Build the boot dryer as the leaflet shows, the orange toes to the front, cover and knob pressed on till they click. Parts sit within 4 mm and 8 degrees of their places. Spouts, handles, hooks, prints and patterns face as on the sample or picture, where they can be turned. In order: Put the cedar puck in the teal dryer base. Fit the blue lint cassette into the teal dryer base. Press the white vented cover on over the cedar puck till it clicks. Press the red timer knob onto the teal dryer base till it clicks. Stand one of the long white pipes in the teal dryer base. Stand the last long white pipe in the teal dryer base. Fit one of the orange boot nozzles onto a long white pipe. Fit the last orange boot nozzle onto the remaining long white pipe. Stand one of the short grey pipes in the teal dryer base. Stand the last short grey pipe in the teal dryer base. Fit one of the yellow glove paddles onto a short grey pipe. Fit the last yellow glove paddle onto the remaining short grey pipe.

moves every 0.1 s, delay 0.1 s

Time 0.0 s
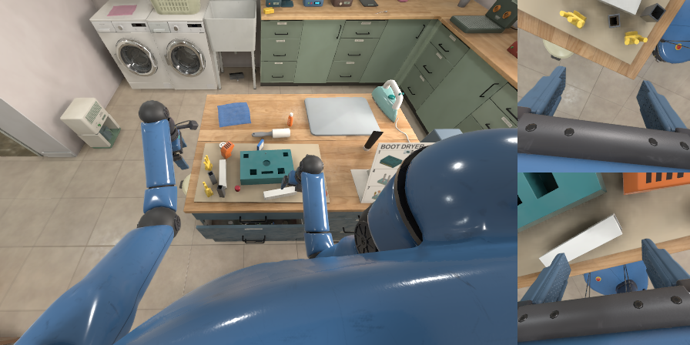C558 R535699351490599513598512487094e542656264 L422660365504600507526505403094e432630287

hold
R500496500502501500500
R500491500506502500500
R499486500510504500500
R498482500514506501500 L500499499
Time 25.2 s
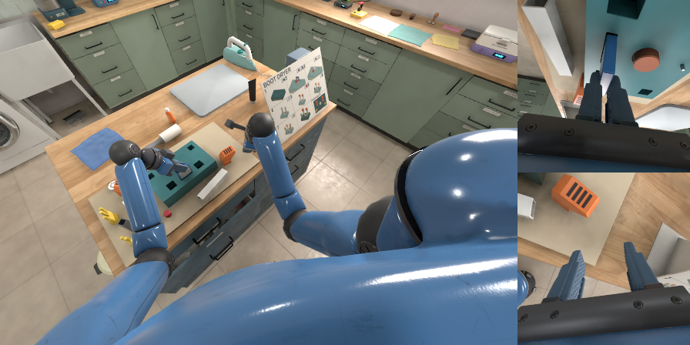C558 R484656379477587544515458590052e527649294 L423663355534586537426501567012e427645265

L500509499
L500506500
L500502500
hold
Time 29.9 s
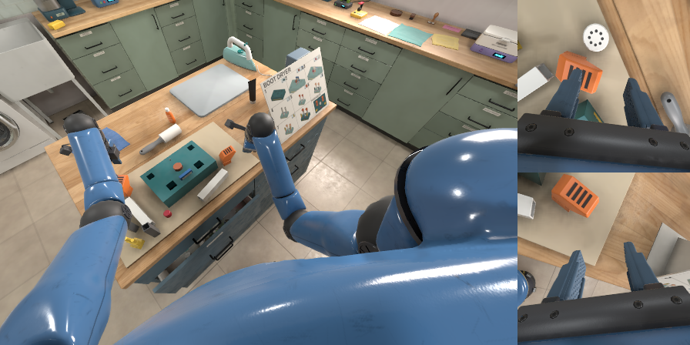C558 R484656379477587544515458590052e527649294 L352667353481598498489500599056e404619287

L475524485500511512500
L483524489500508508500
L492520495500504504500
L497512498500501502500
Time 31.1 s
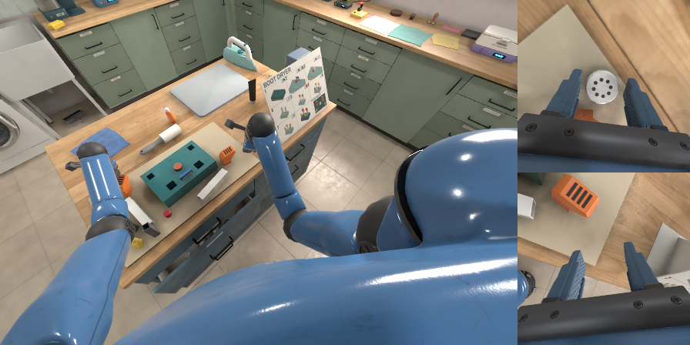C558 R484656379477587544515458590052e527649294 L341686347466594501503500600056e405627280

L500502499
hold
L500499500500500500460
L500500500500500500460
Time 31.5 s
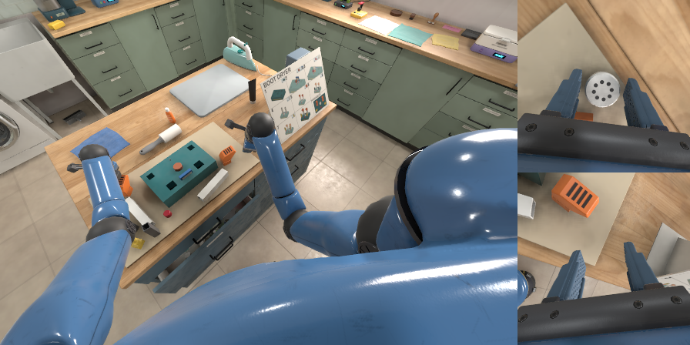C558 R484656379477587544515458590052e527649294 L341687347466594502503500600056e405627280

L500500500500500500460
hold
L500499500500500500460
L500499500500500500490
L500500500500500500490
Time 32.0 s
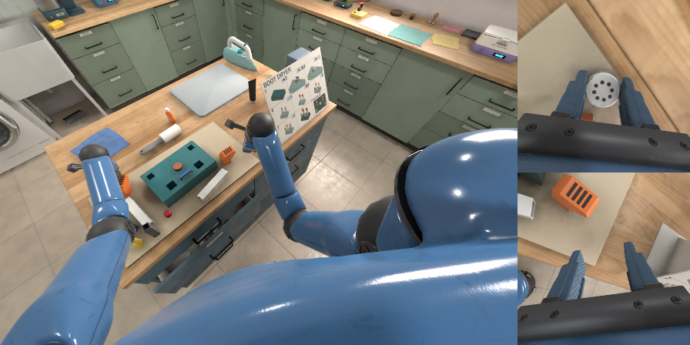C558 R484656379477587544515458590052e527649294 L341687347466594502503500600043e405627280

L500500499500500500490
hold
hold
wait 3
L500489500
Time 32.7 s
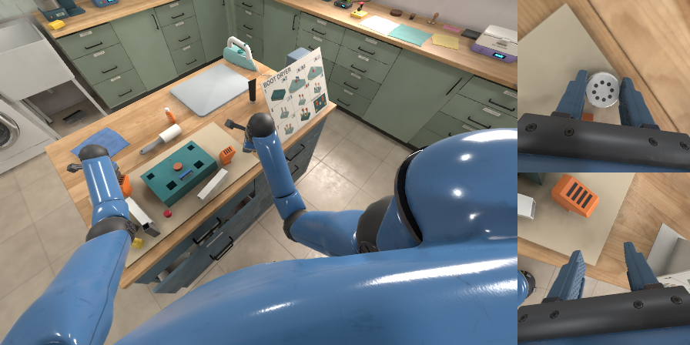C558 R484656379477587544515458590052e527649294 L341687347466594502503500600043e405627280

L501477501
L502466503500501500500
L505458507500504500500
L512459516500509499500
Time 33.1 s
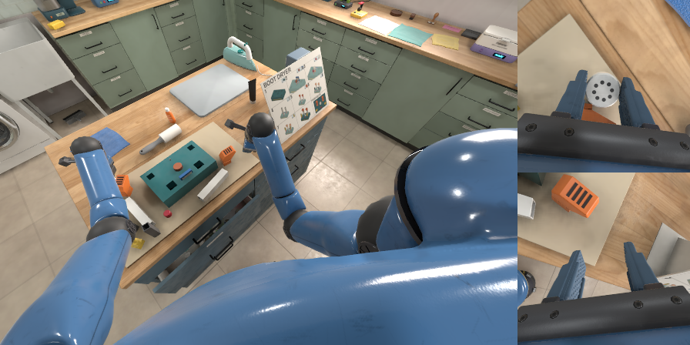C558 R484656379477587544515458590052e527649294 L341676348465594502505499600043e405627280

L521467525499514499500
L530476529499517500500
L536483529500517500500
L540489526501517500500
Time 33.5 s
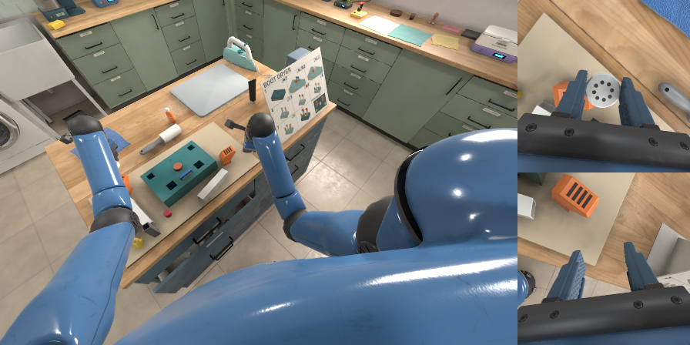C558 R484656379477587544515458590052e527649294 L352662359467594509526500596043e408624285

L543492521501518500500
L546495515500518500500
L547497511500517500500
L548500507500517500500
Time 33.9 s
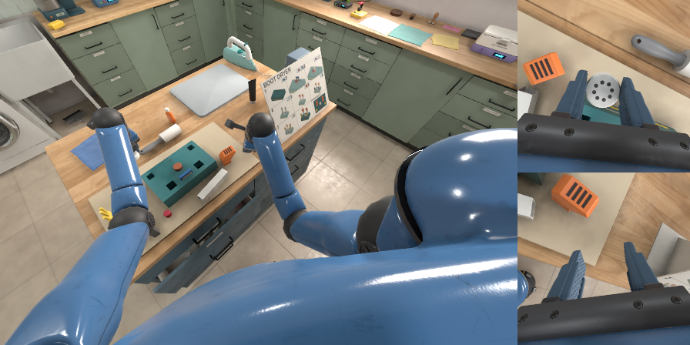C558 R484656379477587544515458590052e527649294 L371659368471594518552499586043e416626286

L549501503500517499500
L549503499500517499500
L548505495500517500500
L546508491500517500500
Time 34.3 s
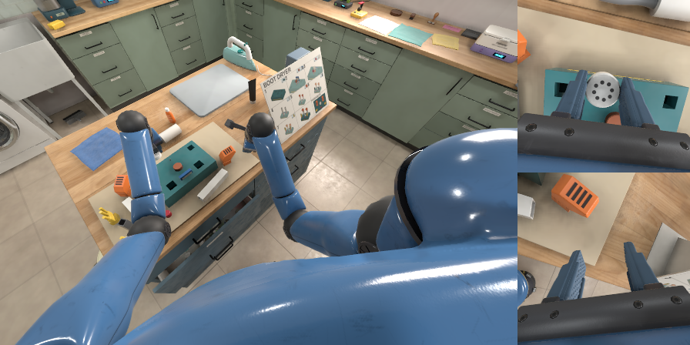C558 R484656379477587544515458590052e527649294 L393660369477594525572499569043e425633283

L543511489500515499500
L531513491500509499500
L517513494500504500500
L508508497
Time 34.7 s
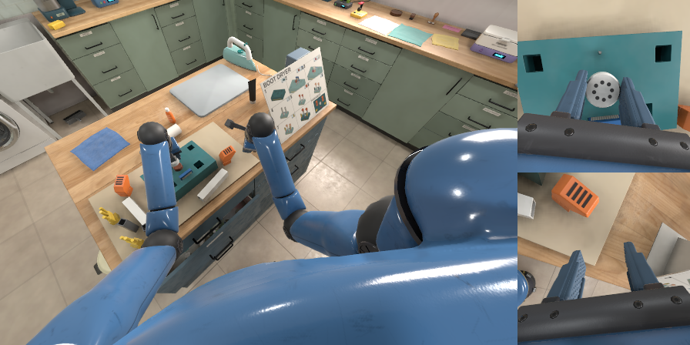C558 R484656379477587544515458590052e527649294 L409665365482594529584499555043e432639276

hold
hold
hold
L500503499
L500507499499500500500
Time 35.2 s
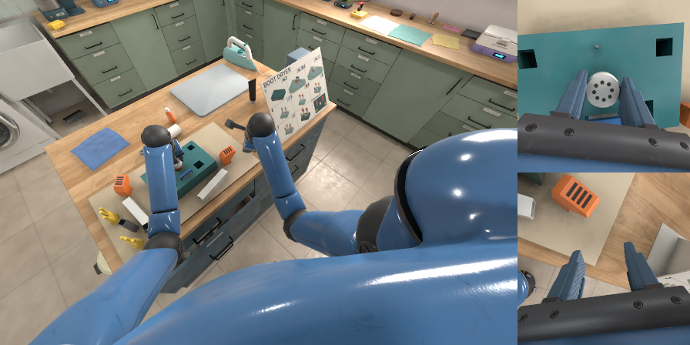C558 R484656379477587544515458590052e527649294 L410666365482594529584499554043e433641274

L499508499
L499506499
L500507499
L500508500
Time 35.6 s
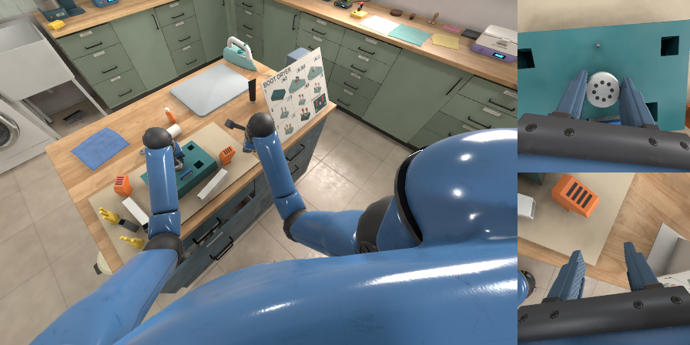C558 R484656379477587544515458590052e527649294 L410669364482594529584500554043e433641273

L500509500
L500508499
hold
L499505500
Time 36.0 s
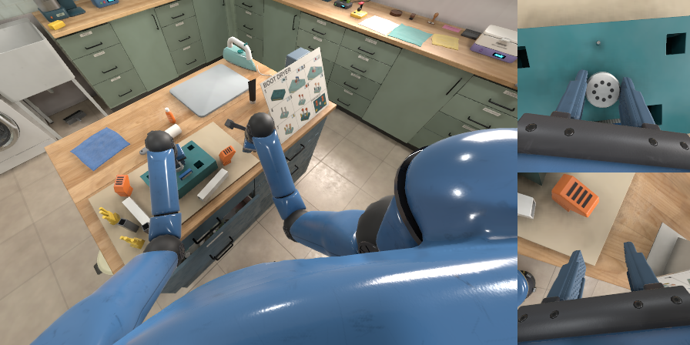C558 R484656380477587544515458590052e527649294 L410672364482594529584500554043e433642273

hold
hold
L499503500
L499500500500500500518
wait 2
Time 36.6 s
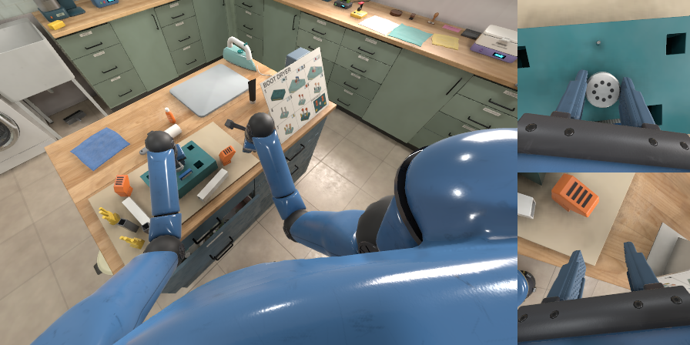C558 R484656379477587544515458590052e527649294 L410672364482594529584500554043e433642272

hold
hold
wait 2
L501499500
hold
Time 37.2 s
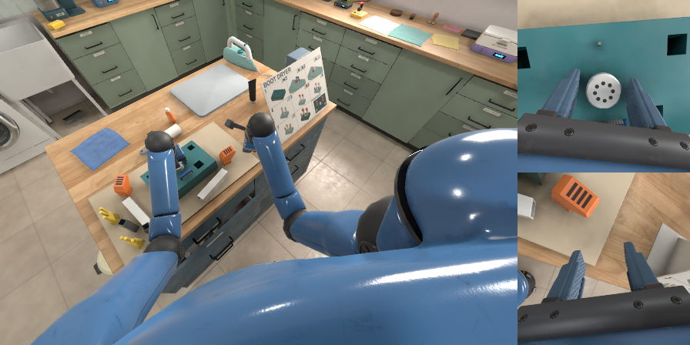C558 R484656379477587544515458590052e527649294 L410673364482594529584500554061e434642272

hold
hold
L499494501
L499489502
L499488502
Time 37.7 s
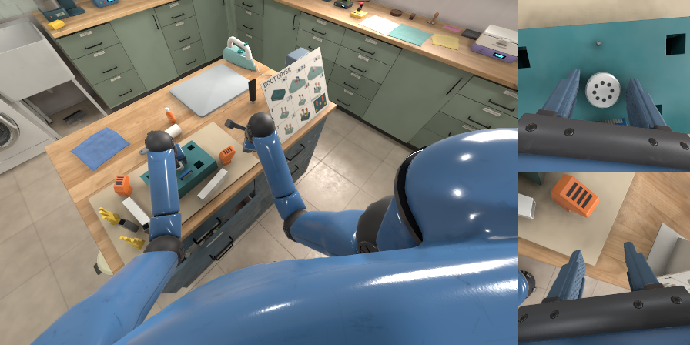C558 R484656379477587544515458590052e527649294 L410671364482594529584500554061e434641272

L499490502
L499494501
hold
hold
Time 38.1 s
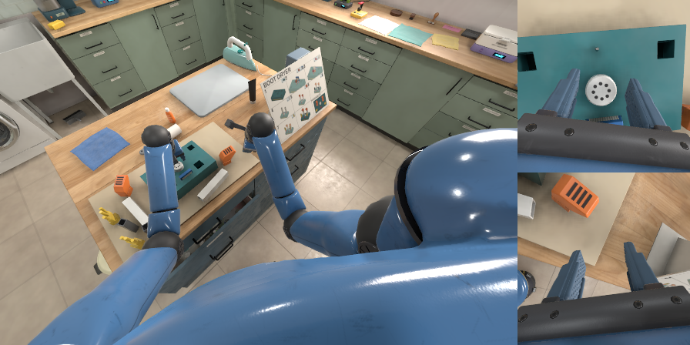C558 R484656379477587544515458590052e527649294 L410667365482594529584500554061e433640274

L500500500500500500464
hold
hold
hold
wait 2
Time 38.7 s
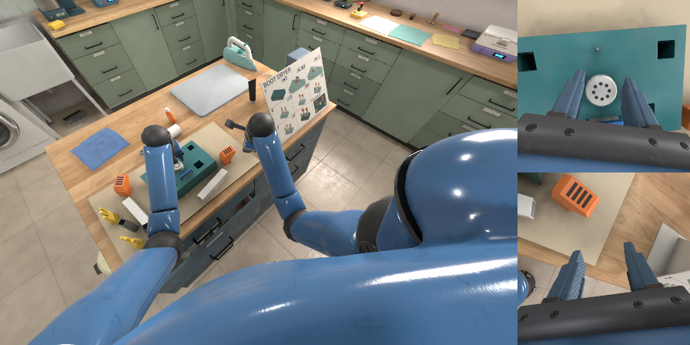C558 R484656379477587544515458590052e527649294 L409667365482594529584500554041e433640274

hold
hold
hold
L500503500
L500507500
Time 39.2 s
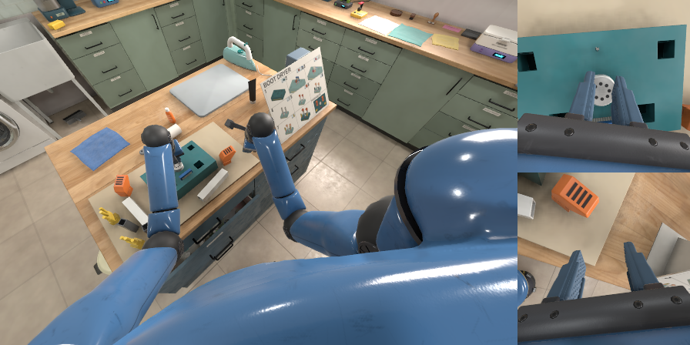C558 R484656379477587544515458590052e527649294 L409668365482594529584499554025e433640274

L500509500499500500500
L499509499
L499514499498500500500
L498518499
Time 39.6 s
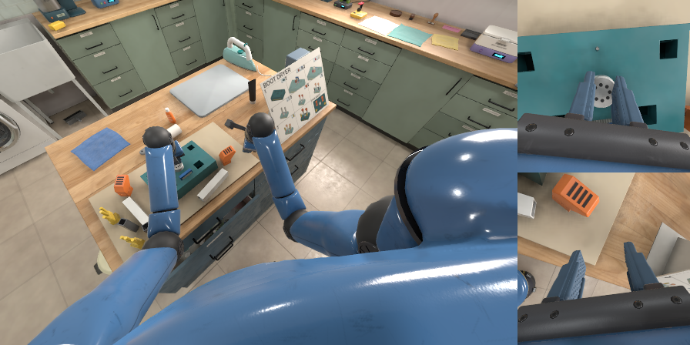C558 R484656380477587544515458590052e527649295 L409669366481594529584500554025e433640275

L498520499
L498523499497500499500
L498524499
L498525499
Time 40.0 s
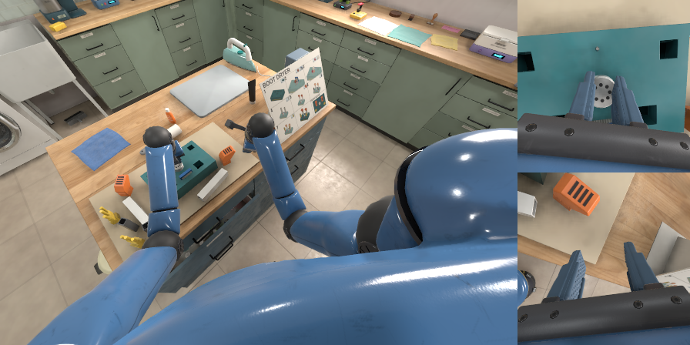C558 R484656380477586545515458589052e526649295 L408669367481594529584500554025e432640276

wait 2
R497499504 L498523499
R497493504e500491500 L498517499e501495495
R498485504e500482499 L498507499e501486495
R498479503e500478500 L498495499e500481496
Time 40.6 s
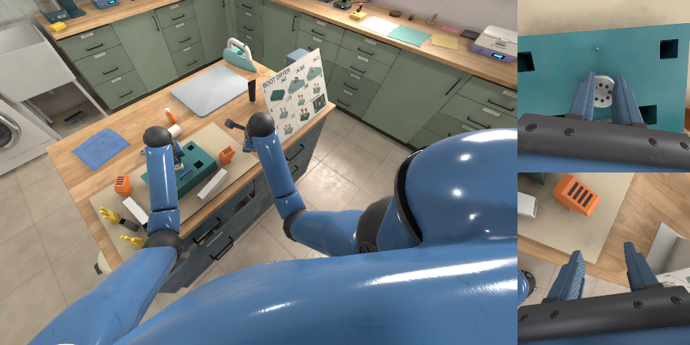C558 R484655380477587544515458590052e526649295 L409670367482594528584500554025e432640276

R499475501e499478502 L498483499e500480499
R500476499e499479501 L499477499e500479500
R501479498e500480499 L501478498e500480500
R501482499e501481498 L501481499e500480499
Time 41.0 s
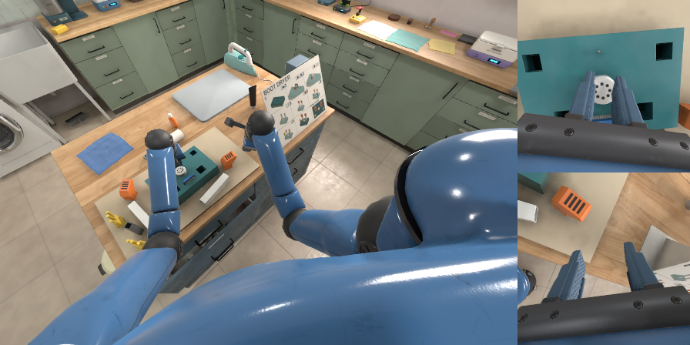C558 R484654379477587544515458590052e527649294 L409674365482595526584501554025e433640274

R501488500e502483496 L501488500e500482498
hold
hold
hold
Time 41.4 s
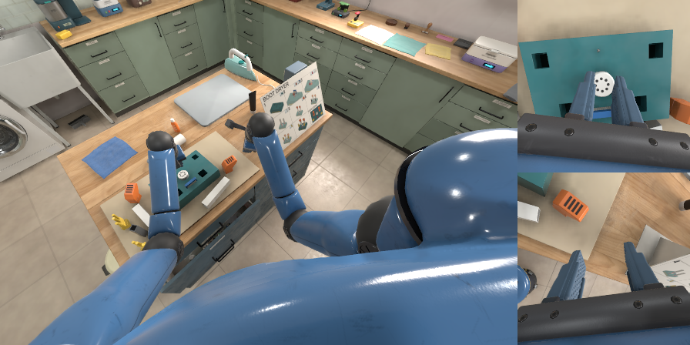C558 R484656380477587544515458590052e527649294 L409676365482595526584501554025e433641274

hold
hold
hold
hold
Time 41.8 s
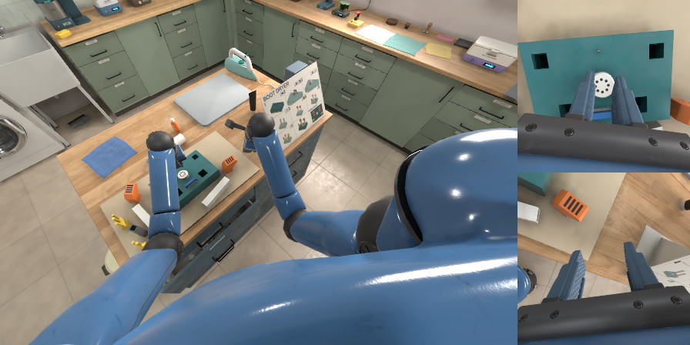C558 R484656379477587544515458590052e527649294 L409676365482595526584501554025e433641273

L500498500
L499496500
L499490498
L500485494500500500512
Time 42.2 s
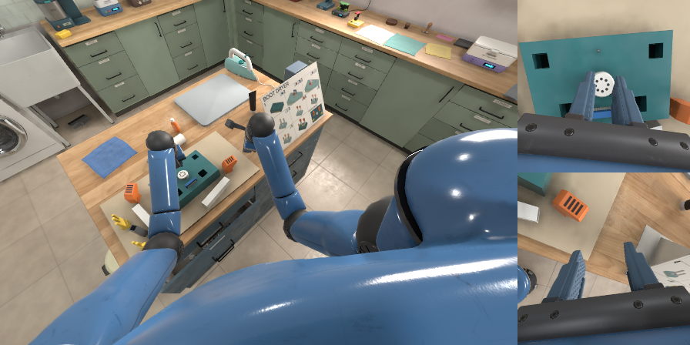C558 R484656379477587544515458590052e527649294 L409675365482595526584501554025e433641274

L500489478502499501500
L500498462503499502500
L499508454504498503500
L498514453504498503500
